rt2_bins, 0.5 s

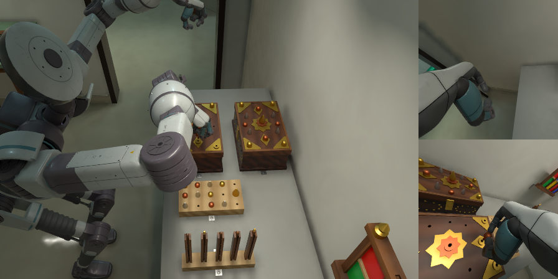R 619 66 180, 0 0 -100, 82 -57 0, 5, tips 24 39 133, 27 74 135, 9 56 78. L 623 557 375, -1 0 -100, -77 -64 1, 10, tips 24 -37 133, 26 -79 135, 9 -54 93. Base. Camera 587 -807 1130, 6 66 -74, 100 -6 2

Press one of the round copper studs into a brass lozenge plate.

0 128 127 115 128 128 128 255 128 128 128 128 128 128 128 128 128 128 128 128 128 128 128 233 128 128 128 128 128 128 128 128 128 128 128 128
